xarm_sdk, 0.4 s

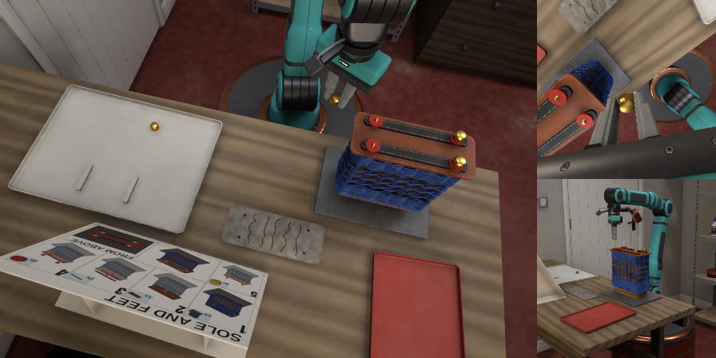R 412 29 297, 0 -1 -100, -58 -82 1, 21. Base. Camera 823 -96 826, -41 2 -91, -6 100 5
arm.set_servo_cartesian([412.3, 29.0, 297.1, 179.7, -0.4, -35.3])
arm.set_gripper_position(162)
base.move(0.0, 0.0, 0.0)

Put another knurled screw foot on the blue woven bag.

arm.set_servo_cartesian([429.5, 114.0, 290.6, 180.1, 0.0, 4.4])
arm.set_gripper_position(0)
